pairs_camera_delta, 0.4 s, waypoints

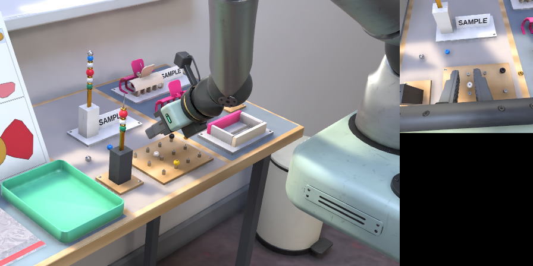R -83 -6 1206, -60 34 72, 66 -30 69, 22. Camera 647, 11 -87 -48

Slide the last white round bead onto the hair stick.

position x=-4 y=+40 z=+24 rotation rx=+0.0 ry=+2.5 rz=+2.3
